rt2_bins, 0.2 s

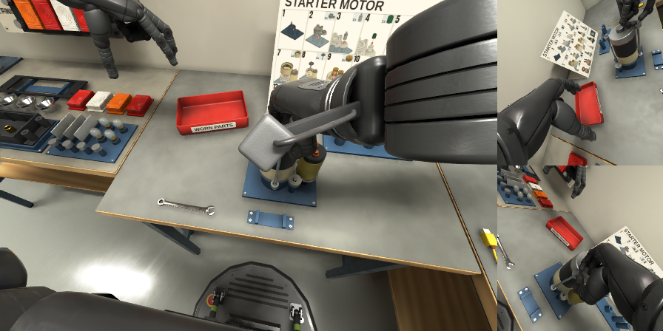R 347 1 1019, 10 7 -99, 85 51 12, 1, tips 16 34 106, 19 56 108, 7 44 67, -10 41 60, -21 41 54. L 458 277 1064, 0 -1 -100, -57 82 -1, 94, tips 15 8 124, 24 -101 125, 6 -102 125, -10 -41 66, -21 -39 59. Base. Camera 140 14 1265, 53 12 -84, 17 -98 -3

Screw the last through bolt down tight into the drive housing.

0 128 128 128 128 128 128 255 127 127 129 128 131 129 128 128 129 128 128 128 128 127 129 128 128 128 128 128 128 4 128 128 128 128 128 128 128 128 128 128 128 128 128 128 128 128 128 128
